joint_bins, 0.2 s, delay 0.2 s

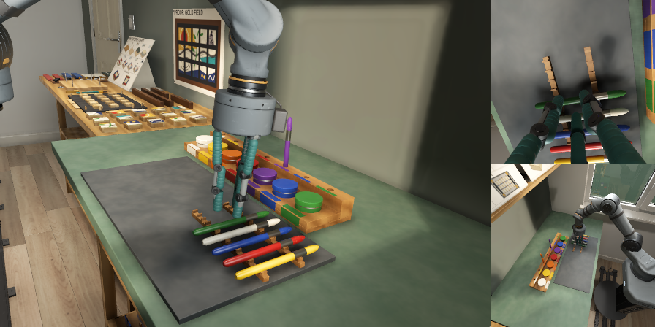R joints 50 -34 42 97 -16 54 32, 514 -223 858, -10 1 -99, 87 49 -8, 30. Torso joints 736. Base. Camera 183 -732 1158, 54 77 -34, 83 -56 5

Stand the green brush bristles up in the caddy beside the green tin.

128 128 132 129 130 122 130 60 128 128 128 128
